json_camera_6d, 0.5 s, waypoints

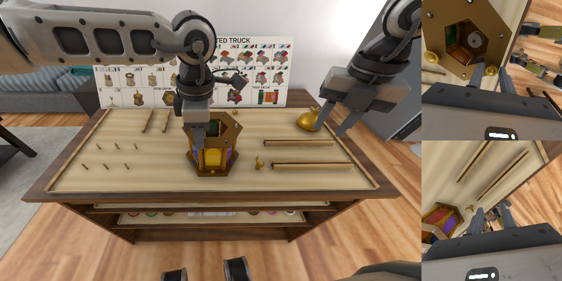R 275 -31 356, -1 69 72, 87 36 -34, 36. L -27 -6 377, 0 69 72, 4 72 -69, 33. Base. Head -9 46. Camera 428, 0 -70 -72
{"right": {"position": [0.275, -0.031, 0.356], "rotation": [0.493, -0.626, 0.604, 0.870, 0.359, -0.338], "gripper": 0.036}, "left": {"position": [-0.027, -0.006, 0.377], "rotation": [0.999, -0.026, 0.024, 0.035, 0.719, -0.694], "gripper": 0.033}, "base": [0.000, 0.000, 0.000], "head": [-0.158, 0.800]}

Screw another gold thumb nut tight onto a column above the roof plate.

{"right": {"position": [0.275, -0.031, 0.356], "rotation": [0.493, -0.626, 0.604, 0.870, 0.359, -0.338], "gripper": 0.036}, "left": {"position": [-0.027, -0.007, 0.378], "rotation": [0.815, 0.415, -0.405, -0.579, 0.588, -0.565], "gripper": 0.019}, "base": [0.000, 0.000, 0.000], "head": [-0.158, 0.800]}
